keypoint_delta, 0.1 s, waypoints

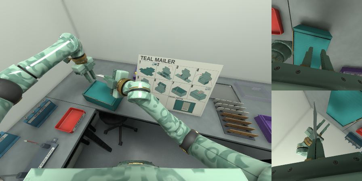R -139 303 334, -72 25 65, -21 81 -54, 0. L -269 396 424, 12 99 -5, 37 0 93, 24. Base. Head 0 50. Camera 531, 0 77 64, 100 0 0

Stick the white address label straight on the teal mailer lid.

R468541502506505504508497509 L500500499500500502500500502 B500500500 E500499
